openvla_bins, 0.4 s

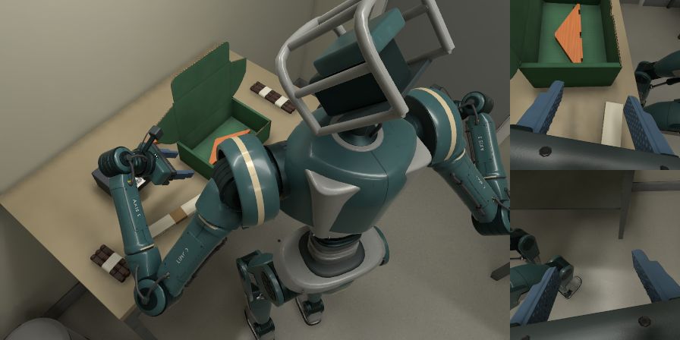R 466 -128 1131, -60 23 76, 39 -75 53, 80. L -201 -16 995, 52 0 86, 62 69 -38, 68. Base. Camera 973, 5 -57 -82

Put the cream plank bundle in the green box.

128 128 128 128 128 128 186 113 193 124 105 113 132 157 128 128 128
